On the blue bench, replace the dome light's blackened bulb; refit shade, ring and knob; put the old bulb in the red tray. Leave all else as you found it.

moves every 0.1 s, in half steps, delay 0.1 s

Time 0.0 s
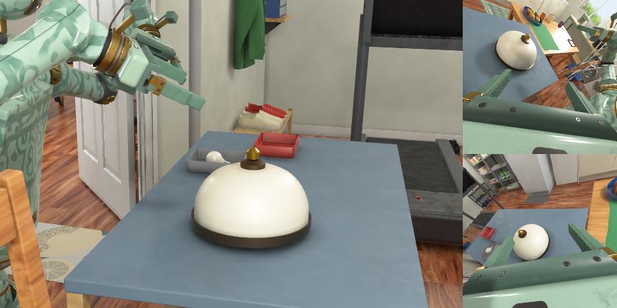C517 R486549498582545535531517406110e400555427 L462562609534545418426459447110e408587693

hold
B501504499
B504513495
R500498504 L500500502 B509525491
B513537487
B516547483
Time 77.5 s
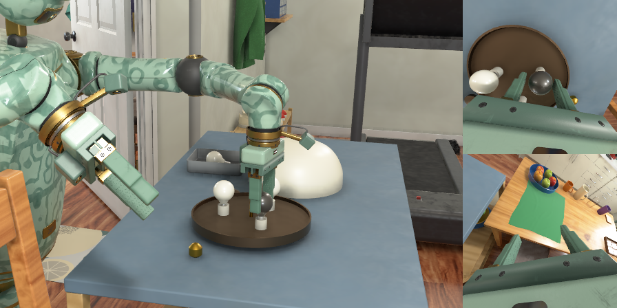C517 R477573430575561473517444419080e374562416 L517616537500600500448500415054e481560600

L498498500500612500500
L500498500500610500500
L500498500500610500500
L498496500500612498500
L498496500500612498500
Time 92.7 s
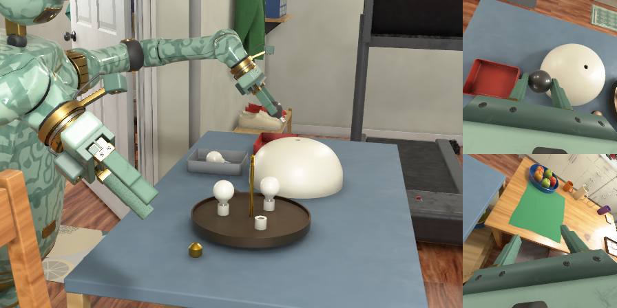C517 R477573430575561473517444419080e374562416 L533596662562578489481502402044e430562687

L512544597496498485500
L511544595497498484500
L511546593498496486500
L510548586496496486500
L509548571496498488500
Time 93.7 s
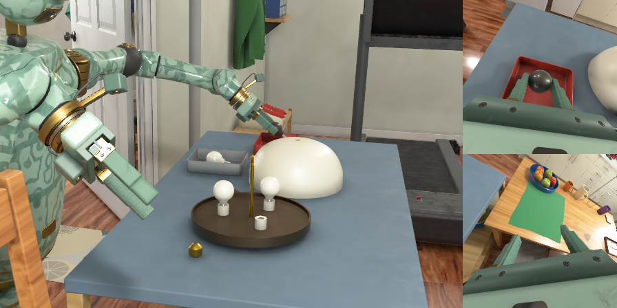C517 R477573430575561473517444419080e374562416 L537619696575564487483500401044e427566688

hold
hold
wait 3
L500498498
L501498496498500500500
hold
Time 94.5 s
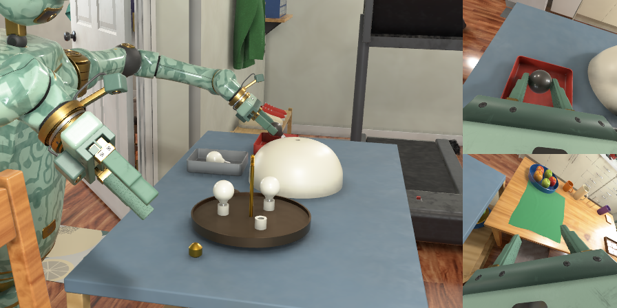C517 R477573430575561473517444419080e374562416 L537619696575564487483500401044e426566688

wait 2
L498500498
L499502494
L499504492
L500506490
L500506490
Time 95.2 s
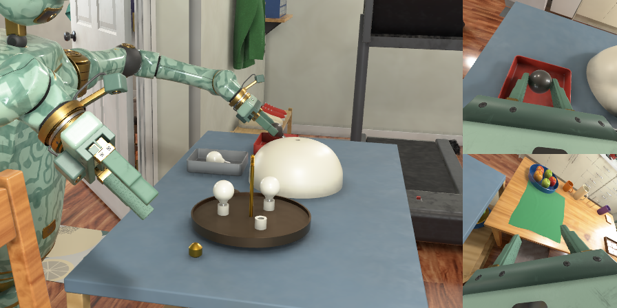C517 R477573430575561473517444419080e374562416 L537619695575564487483500401044e426566688

L499508494
L498510500
L498510502
L500508500
L500510500
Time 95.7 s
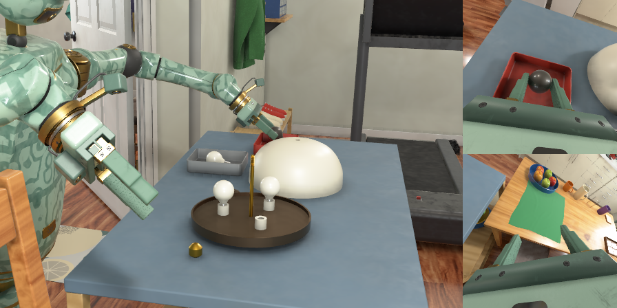C517 R477573430575561473517444419080e374562416 L537622694575564487483500401044e427566688

L500510500
L498510500
L498510500
L498510500
L498510500
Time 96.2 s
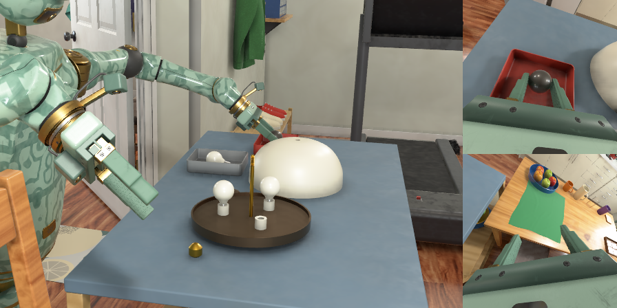C517 R477573430575561473517444419080e374562416 L537625694575564487483499401044e428567688

L496508501
L492510501
L502498500
hold
hold
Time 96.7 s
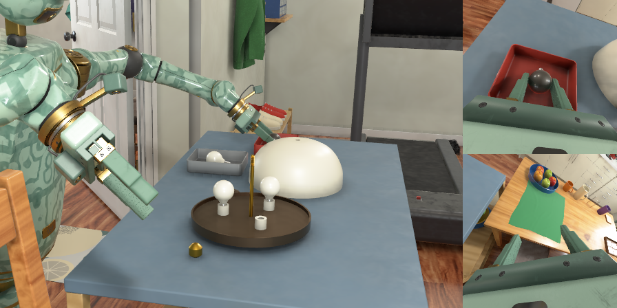C517 R477573430575561473517444419080e374562416 L536627694575564487483500401044e428567688

hold
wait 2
L500500500
L498502500
L494504501
L492506501
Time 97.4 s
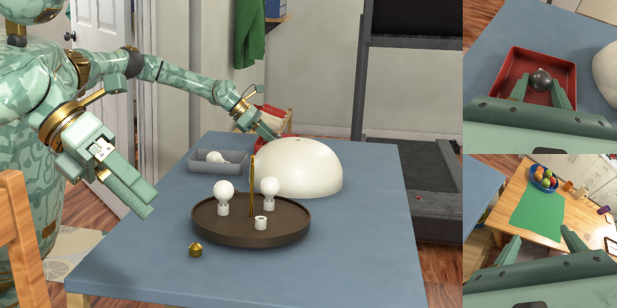C517 R477573430575561473517444419080e374562416 L537627694575564487483500401044e428567687

L494506501
L494506501
L494506501
L494506501
L496506501
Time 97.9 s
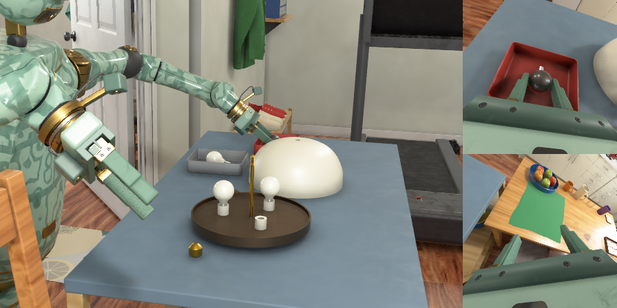C517 R477573430575561473517444419080e374562416 L535628694576564487483499401044e427567688

L498506500
L498508500
L498500500
hold
hold
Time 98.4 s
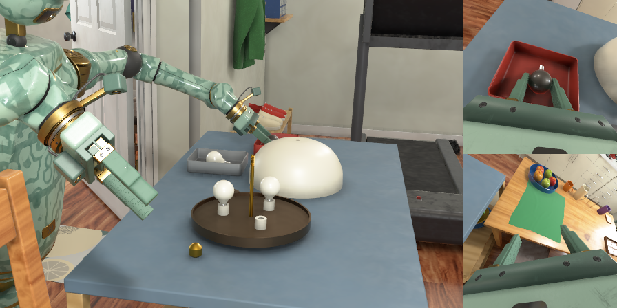C517 R477574430575561473517444419080e374562416 L535629694576564487483500401044e427567688

hold
hold
hold
L500498500500500500512
hold
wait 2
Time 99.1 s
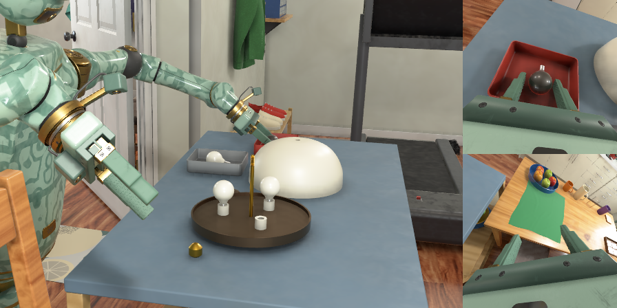C517 R477573430575561473517444419080e374562416 L535629694575564487483499401056e427567688

L494486501
L488464500
L477446494
L463436484500502500500
L448442468498504502504
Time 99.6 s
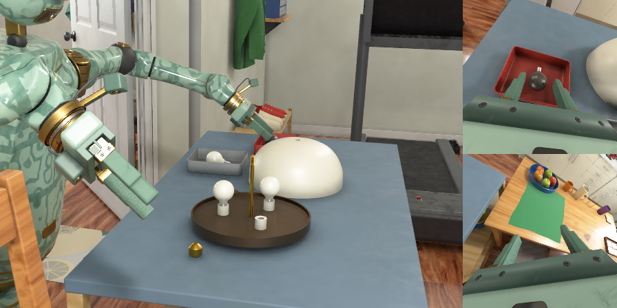C517 R477573430575561473517444419080e374562416 L531620693575564487483500401056e422565689

L436458454498506502500
L428474441499508504507
L422486431497510505500
L422494427497510505500e433484501
L422498427497510505500e437488498
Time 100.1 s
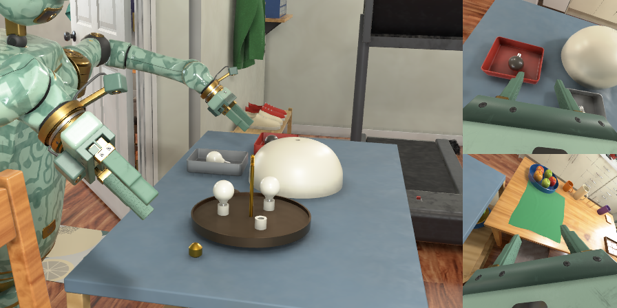C517 R477573430575561473517444419080e374562416 L514612679573566482478498403063e405559691

L420498428497510505505
L420498428497510505500
L424504429496508503500
L431512436496508503500
L445522450497508505500
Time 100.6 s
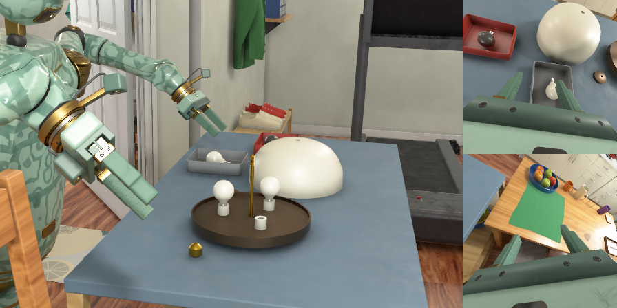C517 R477573430575561473517444419080e374562416 L493612660570568476471496404068e388554689

L467530469
L483528484498502502503
L495514493498502500500
hold
hold
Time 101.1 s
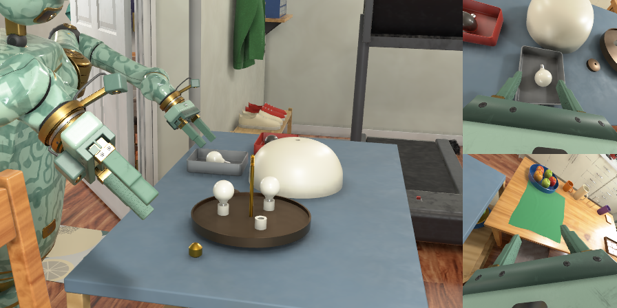C517 R477573430575561473517444419080e374562416 L487617654568568473468494405071e385553688

L498500500
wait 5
L500500502
Le498508500
hold
hold
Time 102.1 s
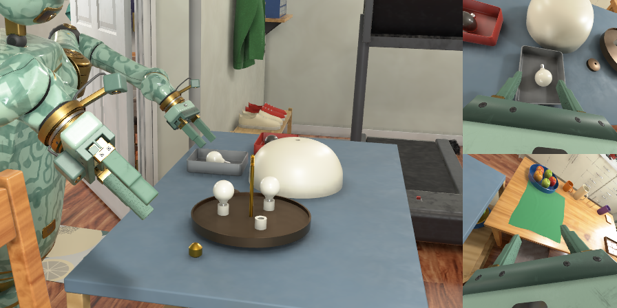C517 R477573430575561473517444419080e374562416 L487617654568568472468494406071e385553688

L509500491513510506500
L519504479526520512495
L526516474533524515500
L524526476530524513495
L514532486518516509500
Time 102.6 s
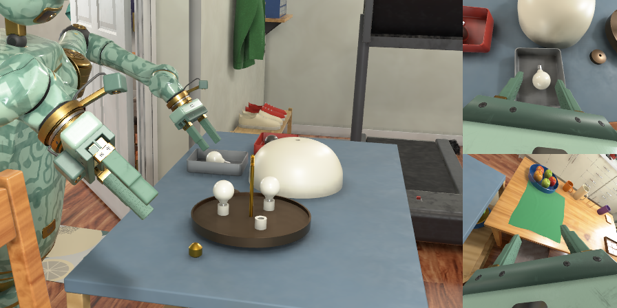C517 R477573430575561473517444419080e374562416 L491619651559577476457505410066e394553690

L503532495
L498530498
L498524500
L500522500
L500518500
